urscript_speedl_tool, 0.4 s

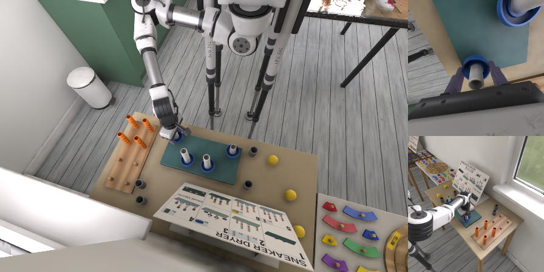R -169 750 363, 0 100 0, -36 0 -93, 56. Base. Camera 815, -5 90 43, 100 6 0

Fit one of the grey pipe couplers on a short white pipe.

speedl(in_tool([0.000, 0.000, -0.002, 0.00, 0.00, 0.00]), a=5)
rq_move(71)
set_base([0.000, 0.000, 0.000])
